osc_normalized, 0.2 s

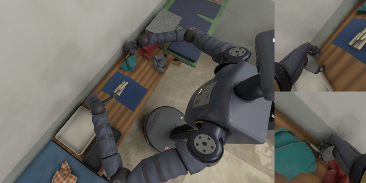R 682 -238 26, 4 1 -100, 100 8 4, 9, tips 16 36 124, 21 61 125, 4 59 125, -12 56 122, -28 56 109. L 604 253 103, 0 0 -100, -94 34 0, 40, tips 15 -19 124, 21 -75 126, 4 -74 126, -13 -75 122, -28 -77 109. Base. Camera 311 347 876, 14 -35 -92, -85 -52 7

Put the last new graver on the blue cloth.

[0.001, 0.005, 0.133, 0.000, 0.000, 0.000, 1.00, 0.000, 0.000, 0.000, 0.000, 0.000, 0.000, 0.000, 0.000, 0.000, 0.000, 0.000, 0.000, 0.000, 0.000, 0.000, 0.000, 0.000, 0.000, 0.000, 0.000, 0.000, 0.15, 0.000, 0.000, 0.000, 0.000, 0.000, 0.000, 0.000, 0.000, 0.000, 0.000, 0.000, 0.000, 0.000, 0.000, 0.000, 0.000, 0.000, 0.000]
